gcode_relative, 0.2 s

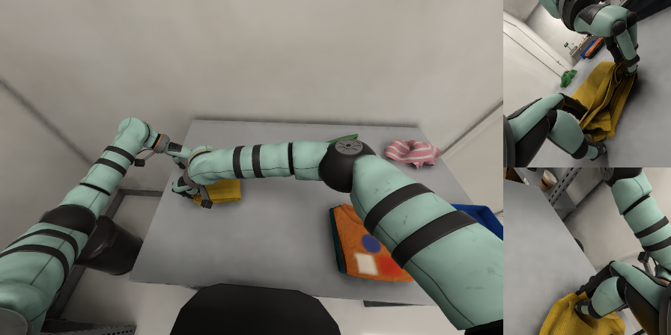R 419 224 30, 17 -5 -98, -1 100 -5, 2, tips 10 25 105, 19 38 104, 4 42 106. L 536 255 18, 1 -19 -98, -8 98 -19, 43, tips 12 -10 104, 18 -65 105, 3 -66 105. Base. Camera 145 9 548, 61 6 -79, 8 -100 -1

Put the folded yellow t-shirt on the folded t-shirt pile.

T1 G91 G1 X0.0 Y0.0 Z0.0 A0.0 B0.0 C0.0 S0.0
T2 G91 G1 X0.8 Y-2.8 Z-0.3 A-0.8 B-0.1 C0.0 S24.2
T2 M100 (index) 0.0 3.5 0.1
T2 M100 (middle) 0.0 3.2 0.0
